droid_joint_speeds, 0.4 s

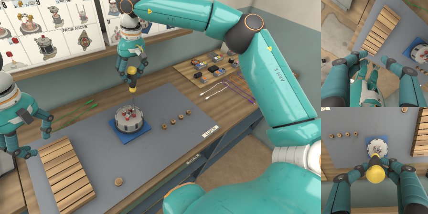R joints 128 46 -96 66 -61 92 135, 565 -119 312, 1 -1 -100, 2 100 -1, 23, tips 0 -21 145, 12 20 146, -12 18 146. L joints 99 64 -54 97 -79 109 -2, 478 209 292, 0 0 -100, 50 -87 0, 30, tips 0 24 145, 12 -23 147, -12 -23 147. Torso joints 456. Base. Camera 130 133 692, 50 -47 -73, -60 -79 9

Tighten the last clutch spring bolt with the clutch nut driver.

[0.07, 0.00, -0.12, 0.03, 0.08, -0.06, 1.10, 0.93, 0.000, 0.000, 0.000, 0.000, 0.000, 0.000, 0.000, 0.000, 0.000, 0.00, 0.00, 0.00, 0.00, 0.00, 0.00, 0.00, 0.77, 0.000, 0.000, 0.000, 0.000, 0.000, 0.000, 0.000, 0.000, 0.000, 0.000, 0.000, 0.000, 0.000]
